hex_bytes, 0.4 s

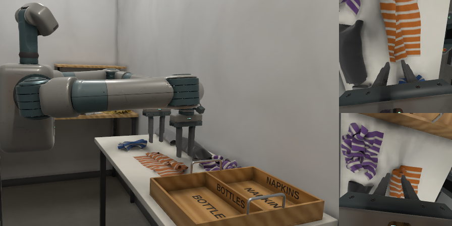R 76 372 1293, 0 100 0, -88 0 -48, 42. L -51 372 1514, 0 100 0, -88 0 -48, 42. Base. Camera 445, 1 16 99, 100 -4 0

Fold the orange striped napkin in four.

8068097E5800800800AC08028067DF800800800AC1800800800
